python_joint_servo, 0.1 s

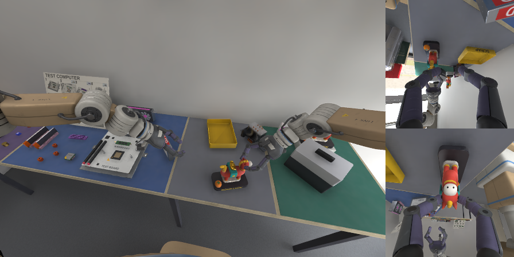R joints 90 19 -129 60 -27 50 -45, 458 -131 138, -19 60 -78, -95 -31 0, 26, tips 0 -21 145, 0 21 146. L joints 85 47 -100 110 -36 -6 -7, 441 127 201, 31 -59 -74, 89 45 2, 34, tips 0 26 146, 0 -25 146. Torso joints 589. Base. Camera 99 15 658, 69 13 -71, 18 -98 0
right.servo_j([1.576, 0.340, -2.250, 1.045, -0.469, 0.875, -0.789])
right.gripper.move(0.026)
right.move_thumb(0.000, -0.021, 0.145)
right.move_index(0.000, 0.021, 0.146)
left.servo_j([1.478, 0.820, -1.739, 1.922, -0.626, -0.112, -0.123])
left.gripper.move(0.034)
left.move_thumb(0.000, 0.026, 0.146)
left.move_index(0.000, -0.025, 0.146)
torso.move(0.589)
base.move(0.000, 0.000, 0.000)

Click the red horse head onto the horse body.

right.servo_j([1.566, 0.337, -2.253, 1.033, -0.463, 0.878, -0.794])
right.gripper.move(0.011)
right.move_thumb(0.000, 0.003, 0.135)
right.move_index(0.000, -0.013, 0.129)
left.servo_j([1.477, 0.820, -1.740, 1.922, -0.625, -0.112, -0.124])
left.move_index(0.000, -0.026, 0.146)
